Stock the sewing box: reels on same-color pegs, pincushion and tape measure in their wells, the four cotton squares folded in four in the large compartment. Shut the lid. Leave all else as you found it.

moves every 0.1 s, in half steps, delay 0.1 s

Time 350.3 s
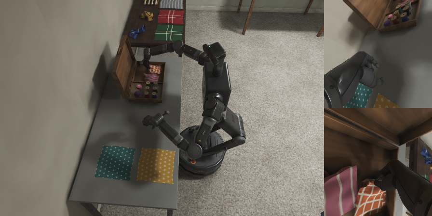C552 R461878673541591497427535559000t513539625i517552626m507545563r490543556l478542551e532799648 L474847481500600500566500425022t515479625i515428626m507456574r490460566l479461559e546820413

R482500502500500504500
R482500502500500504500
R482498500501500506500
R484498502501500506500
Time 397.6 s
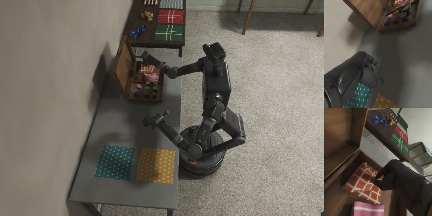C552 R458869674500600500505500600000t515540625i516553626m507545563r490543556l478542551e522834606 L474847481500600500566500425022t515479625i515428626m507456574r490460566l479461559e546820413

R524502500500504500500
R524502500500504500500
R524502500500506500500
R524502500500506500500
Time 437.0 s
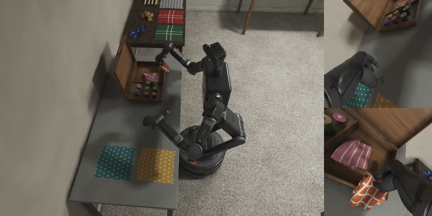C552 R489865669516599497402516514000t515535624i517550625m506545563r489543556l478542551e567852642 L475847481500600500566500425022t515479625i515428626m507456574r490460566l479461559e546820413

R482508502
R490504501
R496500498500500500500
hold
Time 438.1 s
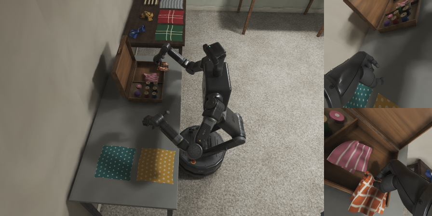C552 R486867669516599497402517514000t515535624i517550625m506545563r489543556l478542551e564851642 L475847481500600500566500425022t515479625i515428626m507456574r490460566l479461559e546820413

R478512500
R474514500
R470514501502500500500
R470514501
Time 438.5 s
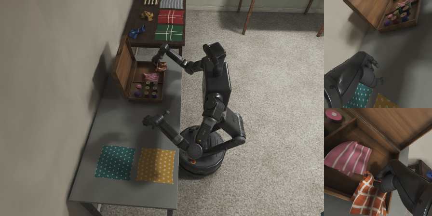C552 R482870669517599497402517514000t515535624i517550625m506545563r489543556l478542551e561850641 L475847481500600500566500425022t515479625i515428626m507456574r490460566l479461559e546820413

R470512501502500504500
R472512501501500506500
R472512501501500508500
R472510503501500508500
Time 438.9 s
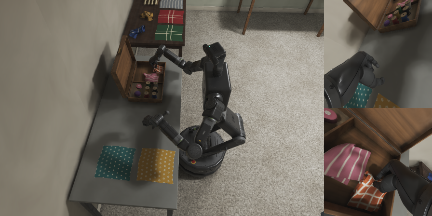C552 R474874670514599498402514514000t515535624i517550625m506545563r489543556l478542551e557849640 L474847481500600500566500425022t515479625i515428626m507456574r490460566l479461559e546820413

R472508501501500506500
R470506501501500506500
R468504501503500506500
R468502503503500506500
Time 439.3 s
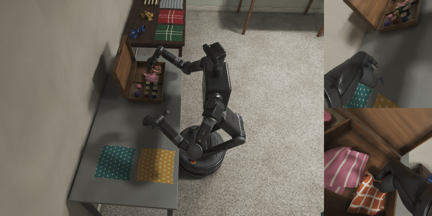C552 R468875670510599498402510514000t515535624i517550625m506545563r489543556l478542551e554848638 L474847481500600500566500425022t515479625i515428626m507456574r490460566l479461559e546820413

R468500501501500506500
R468500501
R468500501500500504500
R468500503502500504500
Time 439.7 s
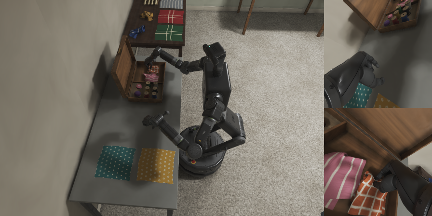C552 R461876671507600499401507514000t515535624i517550625m506545563r489543556l478542551e549845637 L474847481500600500566500425022t515479625i515428626m507456574r490460566l479461559e546820413

R468500503503500506500
R468500501501500506500
R468500501
R468500501500500504500
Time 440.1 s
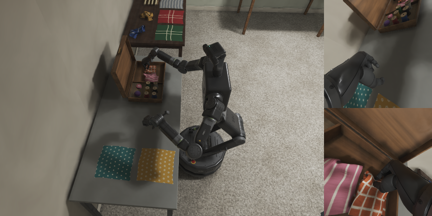C552 R453877671504600499401504514000t515535624i517550625m506545563r489543556l478542551e543842636 L474847481500600500566500425022t515479625i515428626m507456574r490460566l479461559e546820413

R470500503503500506500
R474500500
R482498500
R488498501500500502500
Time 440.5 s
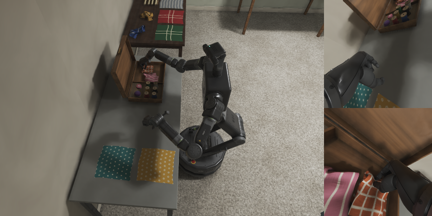C552 R448877671502600500401502514000t515535624i517550625m506545563r489543556l478542551e539838635 L474847481500600500566500425022t515479625i515428626m507456574r490460566l479461559e546820413

R494498501
hold
hold
hold
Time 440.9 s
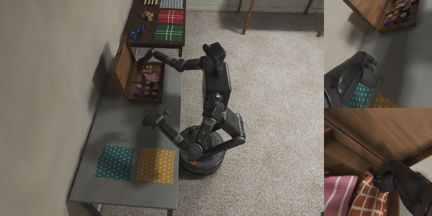C552 R446877672501600500401501514000t515535624i517550625m506545563r489543556l478542551e539837635 L474847481500600500566500425022t515479625i515428626m507456574r490460566l479461559e546820413

R502500500
R502504500
R502506500
R502504500
R502504500
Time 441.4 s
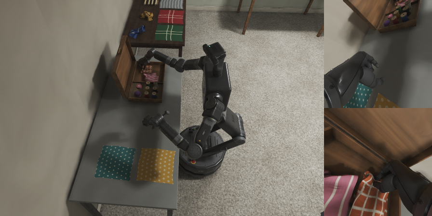C552 R446878672501600500401501514000t515535624i517550625m506545563r489543556l478542551e539838635 L474847481500600500566500425022t515479625i515428626m507456574r490460566l479461559e546820413

hold
R502502500
R502502500
R502502500
hold
R502502500
hold
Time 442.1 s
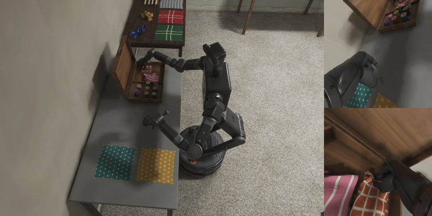C552 R446879672501600500401501514000t515535624i517550625m506545563r489543556l478542551e538838635 L474847481500600500566500425022t515479625i515428626m507456574r490460566l479461559e546820413

hold
Rt503526489i505475487m500500501r500500501l500500501
Rt501511496i501493496m500499505r500499504
Rt501493500i499515501m500499509r501498508l501499504
Rt500486500i498521500m500501508r500499506l501498505
Rt500483500i498524499m500500503
Rt500486500i499521499m500500502r500500502
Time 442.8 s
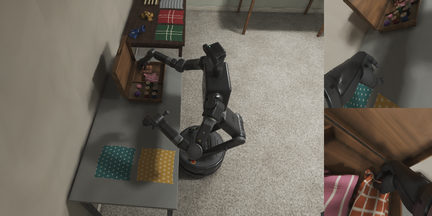C552 R446879672501600500401501514013t515526624i516564625m506545571r490541563l479540556e539838635 L474847481500600500566500425022t515479625i515428626m507456574r490460566l479461559e546820413

Rt500491500i499514499r500500502l500500502
Rt500494500i500502501m500499503
Ri500495501r500500501l500500502
R502500500t500498500i500493501r500499501
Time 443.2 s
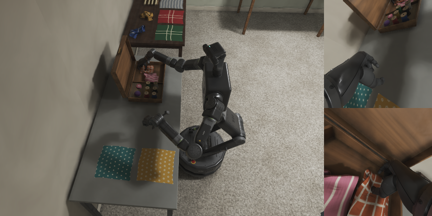C552 R446879672501600500401501514031t515516624i515579625m506544574r490541565l478540558e539838635 L474847481500600500566500425022t515479625i515428626m507456574r490460566l479461559e546820413

Rt501500500
R502502500t500502500l501499501
hold
Rt500503501
